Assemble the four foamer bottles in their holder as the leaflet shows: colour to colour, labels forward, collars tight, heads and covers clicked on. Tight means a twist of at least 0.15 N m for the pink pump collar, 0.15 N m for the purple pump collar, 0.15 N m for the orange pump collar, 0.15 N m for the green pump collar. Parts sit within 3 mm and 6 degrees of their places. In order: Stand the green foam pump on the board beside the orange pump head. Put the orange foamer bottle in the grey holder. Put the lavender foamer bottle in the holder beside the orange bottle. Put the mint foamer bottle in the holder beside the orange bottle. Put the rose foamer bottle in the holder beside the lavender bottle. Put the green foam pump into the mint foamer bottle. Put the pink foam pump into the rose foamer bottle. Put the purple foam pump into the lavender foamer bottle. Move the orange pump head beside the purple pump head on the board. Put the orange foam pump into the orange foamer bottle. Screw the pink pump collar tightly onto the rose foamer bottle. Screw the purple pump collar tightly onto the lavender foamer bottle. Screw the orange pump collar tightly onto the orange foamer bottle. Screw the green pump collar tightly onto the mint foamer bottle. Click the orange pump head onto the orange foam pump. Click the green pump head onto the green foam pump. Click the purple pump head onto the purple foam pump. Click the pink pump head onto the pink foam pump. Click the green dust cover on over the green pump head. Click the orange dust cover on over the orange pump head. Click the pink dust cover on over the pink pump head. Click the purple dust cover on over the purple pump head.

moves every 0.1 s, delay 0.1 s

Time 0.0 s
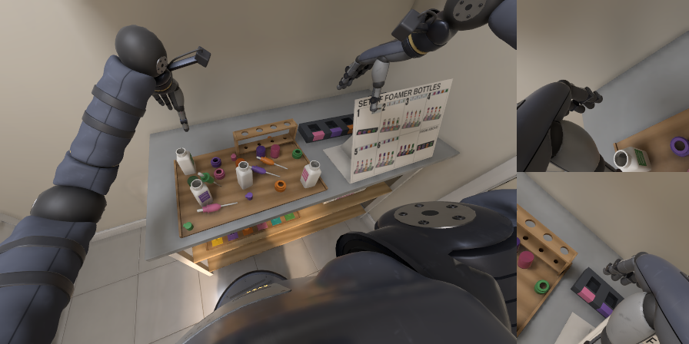C553 R563558358500600500460500592096t515488623i521606624m504606625r487607622l472604602e623520274 L442575359500600500540500409096t515512623i521394624m504394625r487393622l472396602e411573284 E476553

hold
R491505495500496500500 L492500491501499500500e486499493
R476514487500489500500 L479500477503497501500e465497482
R465520481500484500500 L468501466504496502500e456498474
R461522479500482500500 L463502460504496502500e455499468
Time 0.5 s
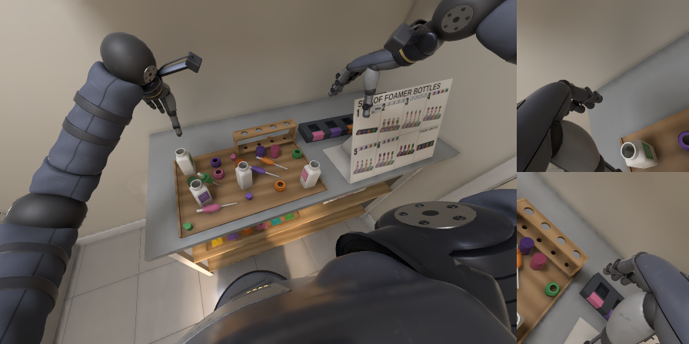C553 R554564353500600500447500585096t515488623i521606624m504606625r487607622l472604602e623523276 L434575351498600504544504410096t515512623i521394624m504394625r487393622l472396602e398572277 E476553

R461523479500482500500 L463501459503496502500e453494462
R462524480500482500500 L464501460503495502500e452485457
R464523481500482500500 L464501460503495502500e457487454
R465521481500484501500 L463502459503495502500e465494453
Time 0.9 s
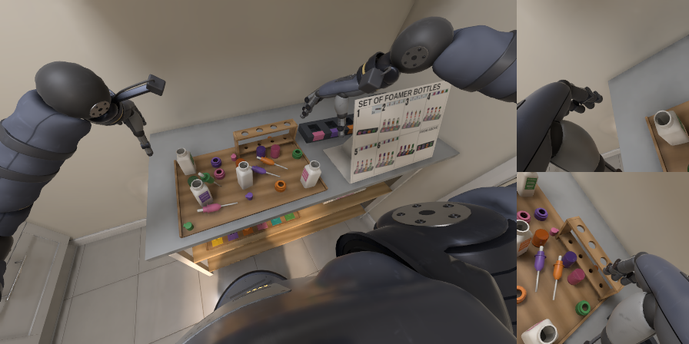C553 R537574345501600500426500567096t515488623i521606624m504606625r487607622l472604602e623532286 L417576333494599510550511414096t515512623i521394624m504394625r487393622l472396602e379568259 E476553

R475515486500489501500 L464502460503495502500
R489506494500495500500 L464501460504496502500
L464501460504496502500
L464501459503495503500
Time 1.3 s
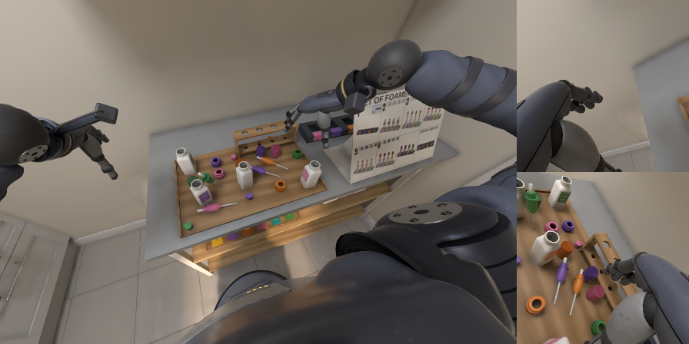C553 R531578341500600500419500559096t515488623i521606624m504606625r487607622l472604602e622540292 L401577316490598516555519418096t515512623i521394624m504394625r487393622l472396602e367568236 E476553

L464501459503495503500
L463502460503495503500
L463502461503495503500
L464501460504495503500
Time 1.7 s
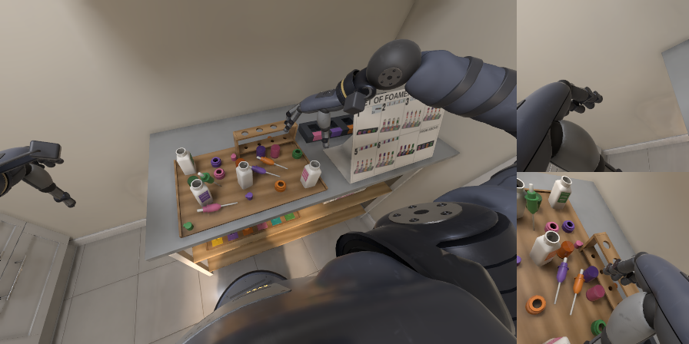C553 R531578341500600500419500559096t515488623i521606624m504606625r487607622l472604602e622540292 L385577298484597520560525424096t515512623i521394624m504394625r487393622l472396602e363562207 E476553

L464501460504495503500
L465501460503495503500
L466501462503496503500
L469501465503496503500
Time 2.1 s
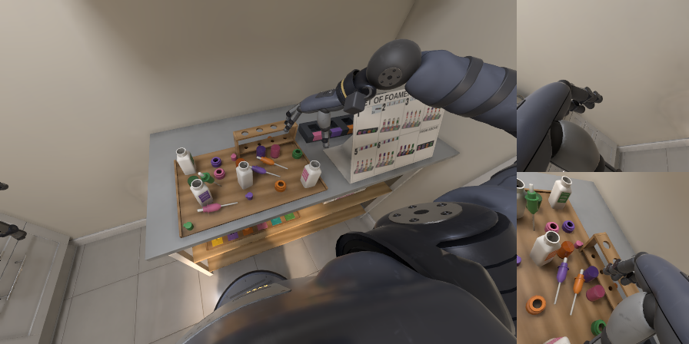C553 R531578341500600500419500559096t515488623i521606624m504606625r487607622l472604602e622540292 L369578282478595524564532430096t515512623i521394624m504394625r487393622l472396602e371538175 E476553

L479500475
L491500490501499500500
L497500499
hold
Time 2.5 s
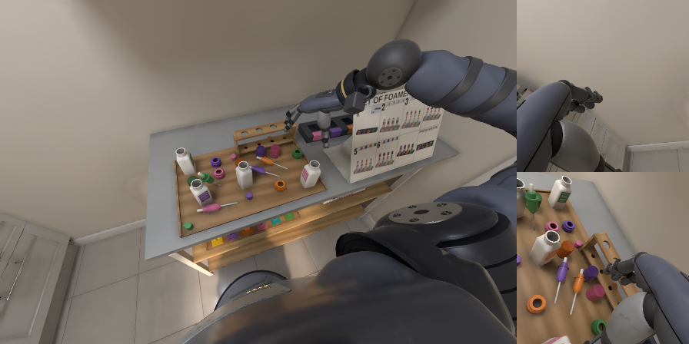C553 R531578341500600500419500559096t515488623i521606624m504606625r487607622l472604602e622540292 L363578275477594525565534432096t515512623i521394624m504394625r487393622l472396602e378529167 E476553

hold
B500500502
B500500507
B500500514
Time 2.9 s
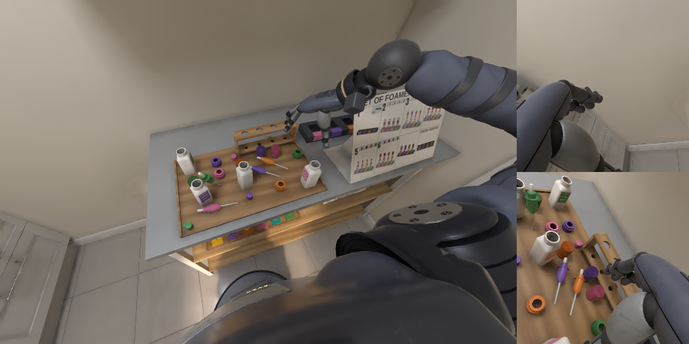C553 R531578341500600500419500559096t515488623i521606624m504606625r487607622l472604602e622540292 L363578275476594525565534432096t515512623i521394624m504394625r487393622l472396602e378529167 E476553

B500500521
R499500500 L499501499 B500500527
B500500533
B500500539
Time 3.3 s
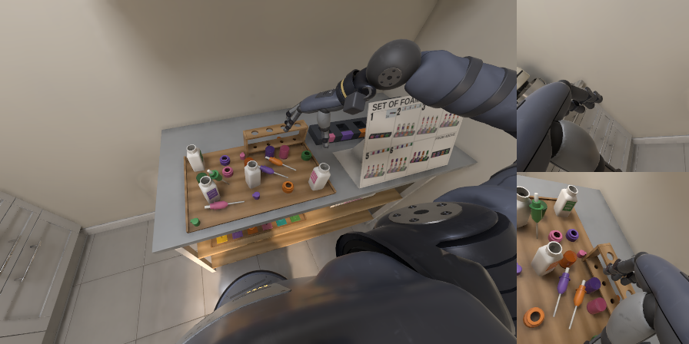C553 R531578341500600500419500559096t515488623i521606624m504606625r487607622l472604602e622540292 L363578275477594525565534432096t515512623i521394624m504394625r487393622l472396602e378529166 E476553

B500500546
R499500500 B500500551
L499500499500499500500 B500500556
B500500561
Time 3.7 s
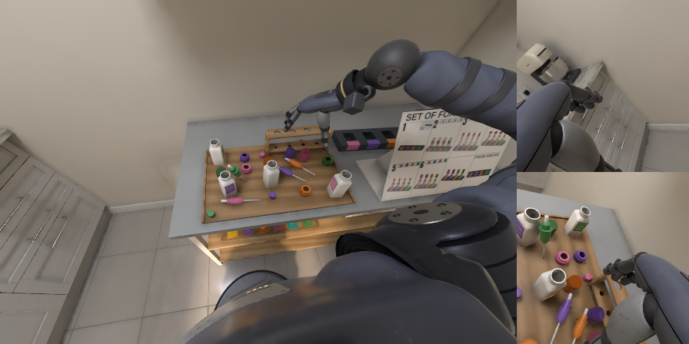C553 R531578341500600500419500559096t515488623i521606624m504606625r487607622l472604602e622541293 L363578275476594525565534432096t515512623i521394624m504394625r487393622l472396602e378529166 E476553

B500500566
B500500569
R499500500 B500500572
L500500499 B500500576
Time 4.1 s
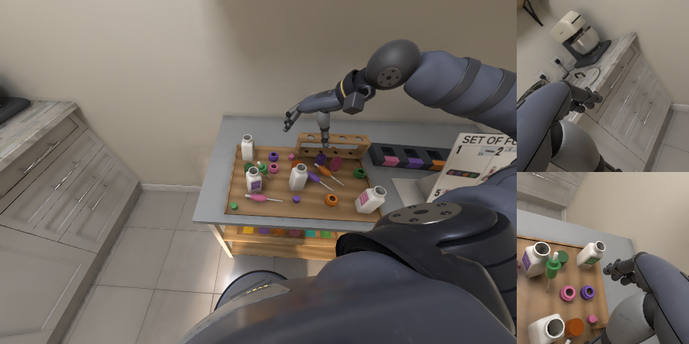C553 R531578341500600500419500559096t515488623i521606624m504606625r487607622l472604602e624541289 L363578275476594525565534433096t515512623i521394624m504394625r487393622l472396602e377529170 E476553

B500500579
B500500581
B500500582
R500500500500499500500 B500500583
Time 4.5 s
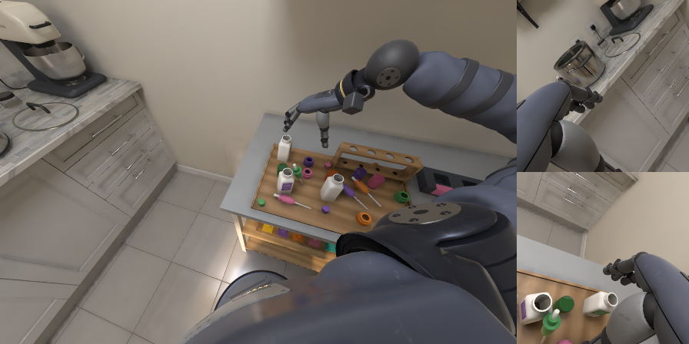C553 R530578341500600500419500559096t515488623i521606624m504606625r487607622l472604602e622542293 L363578274476594525565534433096t515512623i521394624m504394625r487393622l472396602e379529166 E476553

B500500584
B500500584
B500500583
R500499499 B500500582
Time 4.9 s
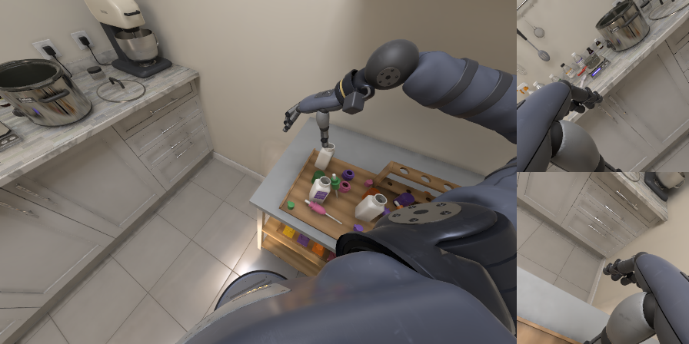C553 R530578341500600500419500558096t515488623i521606624m504606625r487607622l472604602e621542293 L363578274476594525565534433096t515512623i521394624m504394625r487393622l472396602e379529166 E476553

B500500580
B500500577
B500500575
B500500572
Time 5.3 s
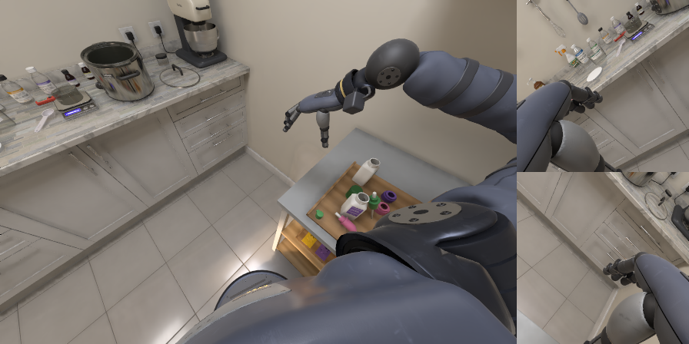C553 R530578341500600500419500558096t515488623i521606624m504606625r487607622l472604602e622542293 L363578274476594525565534433096t515512623i521394624m504394625r487393622l472396602e379529166 E476553

B500500568
B500500563
R501500500 B500500559
B500500554
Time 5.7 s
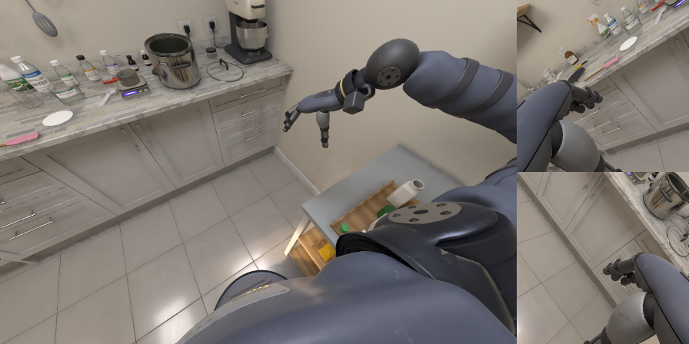C553 R530578341500600500419500558096t515488623i521606624m504606625r487607622l472604602e622542293 L363578274476594525565534433096t515512623i521394624m504394625r487393622l472396602e379529166 E476553

L501499501 B500500548
B500500542
B500500536
R501500500500501500500 B500500531
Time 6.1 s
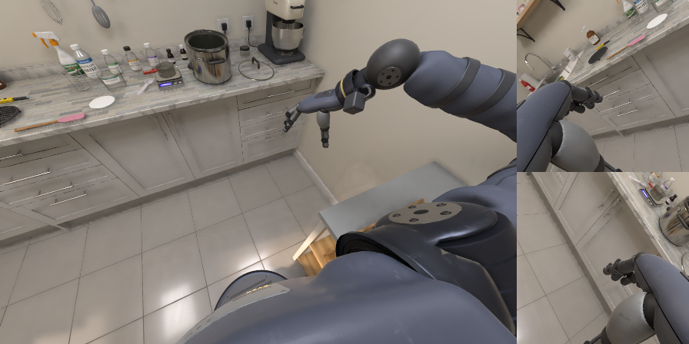C553 R531578341500600500419500558096t515488623i521606624m504606625r487607622l472604602e623542291 L363578275476594525565534433096t515512623i521394624m504394625r487393622l472396602e378529168 E476553

B500500524
L500500500 B500500517
L501500501 B500500510
R501500500 B499500505
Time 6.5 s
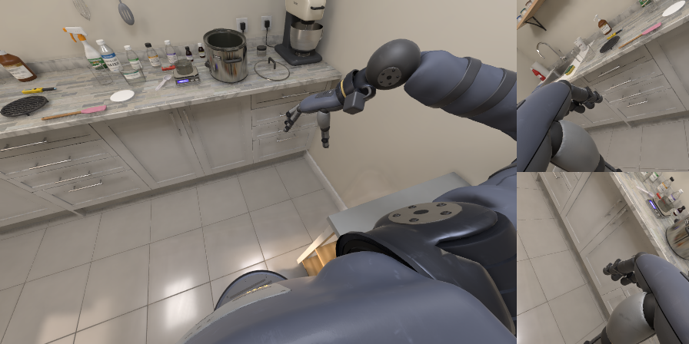C553 R531578341500600500419500559096t515488623i521606624m504606625r487607622l472604602e622541293 L363578275476594525565534433096t515512623i521394624m504394625r487393622l472396602e378529167 E476553

L500500501 B492500501
B478500500
B464500499
B452500499
